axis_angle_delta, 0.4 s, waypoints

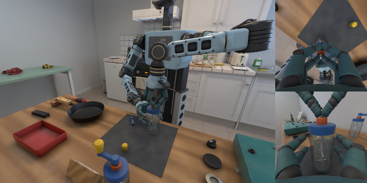R 402 236 76, 26 97 0, 97 -26 0, 75, tips 19 -45 131, 19 45 131, -19 45 131, -19 -45 131. L 412 255 153, 0 0 -100, 91 -42 0, 0, tips 19 7 129, 19 -5 128, -19 -8 129, -19 7 129. Base. Camera 787 578 410, -60 -71 -37, -76 64 1

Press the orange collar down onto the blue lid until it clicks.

right position: 0.0 0.0 0.0; rotation: -0.59 0.81 0.02 0.1; gripper: 7.5; thumb: 0.0 0.0 0.0; index: 0.0 0.1 0.0; middle: 0.0 0.0 0.0; ring: 0.0 0.0 0.0
left position: -0.1 0.1 -1.7; rotation: 0.56 0.83 0.04 0.3; gripper: 0.7; thumb: 0.0 0.5 0.2; index: 0.0 -0.6 0.2; middle: 0.0 -0.6 0.4; ring: 0.0 0.9 0.4
